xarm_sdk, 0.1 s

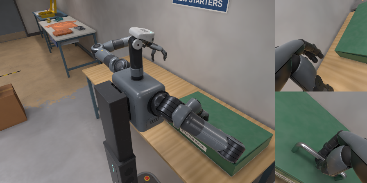R 418 -126 172, -6 0 -100, 100 1 -6, 0, tips 17 43 122, 24 52 124, 6 50 123, -13 54 120. L 490 390 423, 8 -5 -100, -82 56 -9, 72, tips 16 -3 124, 28 -91 124, 6 -91 124, -17 -91 121. Base. Camera -377 -724 1076, 42 71 -56, 84 -54 -6
right.set_servo_cartesian([418.5, -126.3, 171.7, -176.7, 0.2, 90.4])
right.set_gripper_position(0)
right.move_thumb(16.9, 42.6, 122.0)
right.move_index(24.0, 52.1, 123.7)
right.move_middle(5.6, 49.7, 122.7)
right.move_ring(-13.2, 53.9, 119.7)
left.set_servo_cartesian([490.3, 390.1, 423.0, -174.6, 0.0, -124.5])
left.set_gripper_position(633)
left.move_thumb(16.2, -2.8, 123.6)
left.move_index(27.6, -90.7, 124.5)
left.move_middle(5.6, -90.9, 124.4)
left.move_ring(-16.5, -90.8, 120.9)
base.move(0.0, 0.0, 0.0)

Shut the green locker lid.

right.set_servo_cartesian([416.2, -128.0, 167.6, -177.1, 0.0, 90.4])
right.move_thumb(19.0, 59.4, 114.8)
right.move_index(22.9, 37.8, 117.3)
right.move_middle(5.6, 46.0, 120.8)
right.move_ring(-13.2, 52.9, 119.7)
left.set_servo_cartesian([489.4, 389.2, 423.7, -174.6, 0.1, -124.5])
left.set_gripper_position(637)
left.move_thumb(16.3, -2.5, 123.5)
left.move_index(27.4, -90.9, 124.4)
left.move_middle(5.6, -91.1, 124.4)
left.move_ring(-16.4, -91.0, 120.9)
